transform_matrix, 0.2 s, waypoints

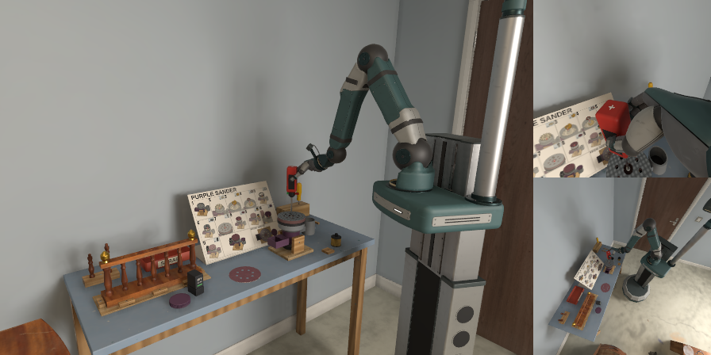R 333 -414 338, 73 -20 -66, -28 -96 -2, 36, tips 16 21 124, 22 72 125, 4 71 125. Base. Camera 707 974 684, -18 -96 -23, -98 18 0
matrix: 0.626 -0.282 0.727 0.333 -0.197 -0.959 -0.203 -0.414 0.755 -0.016 -0.656 0.338; gripper: 0.036; thumb: 0.016 0.021 0.124; index: 0.022 0.072 0.125; middle: 0.004 0.071 0.125
base: 0.000 0.000 0.000

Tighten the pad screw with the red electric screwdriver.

matrix: 0.628 -0.282 0.725 0.332 -0.201 -0.959 -0.199 -0.414 0.752 -0.021 -0.659 0.335; gripper: 0.021; thumb: 0.018 0.060 0.109; index: 0.020 0.045 0.116; middle: 0.005 0.057 0.120
